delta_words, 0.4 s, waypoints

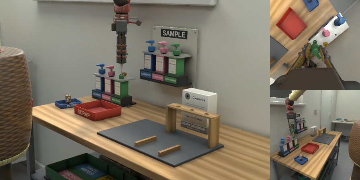R -62 287 1836, -1 100 0, -3 0 100, 33. Base. Camera 517, 0 23 97, 100 -1 0

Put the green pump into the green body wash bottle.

R down 42 near 1 tipaway 0 close 7 B500500500
